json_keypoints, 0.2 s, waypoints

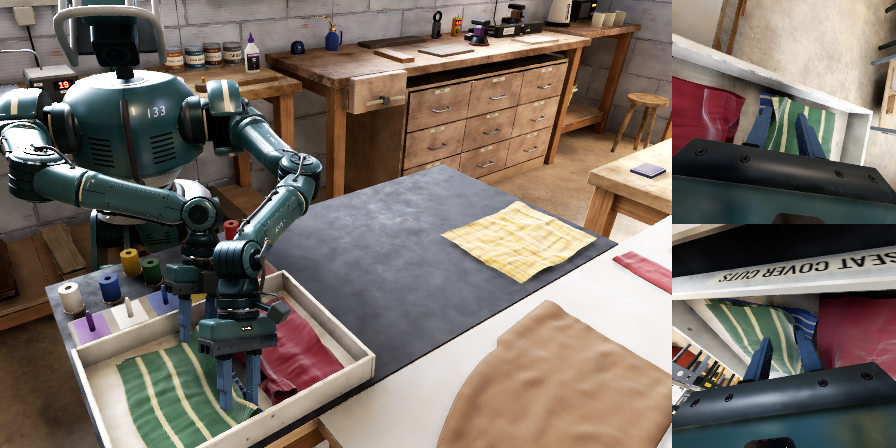R 555 107 46, 46 -16 -87, -35 87 -34, 34. L 715 165 45, 55 -11 -83, 34 -88 34, 34. Base. Camera 1253 162 651, -84 23 -50, 26 97 2
{"right": {"points": [500.4, 126.7, 151.2, 564.5, 83.9, 55.4, 546.0, 130.9, 37.1]}, "left": {"points": [649.3, 177.9, 144.6, 724.5, 141.7, 54.3, 706.1, 188.8, 36.0]}, "base": [0.0, 0.0, 0.000]}

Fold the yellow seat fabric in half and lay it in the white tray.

{"right": {"points": [499.4, 128.3, 152.3, 563.5, 85.4, 56.5, 544.7, 132.7, 38.0]}, "left": {"points": [648.1, 179.5, 146.6, 723.4, 143.2, 56.3, 704.8, 190.6, 38.0]}, "base": [-0.1, 0.2, 0.000]}
